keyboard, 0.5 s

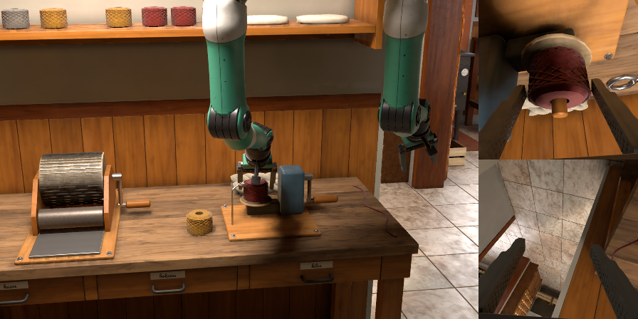R 533 580 1726, 25 81 54, -95 32 -4, 80. L 47 632 1687, -1 79 61, -100 0 -1, 80. Base. Camera 735, 0 31 95, 100 0 0

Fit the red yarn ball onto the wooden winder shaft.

L> r62 s41 i3 e1
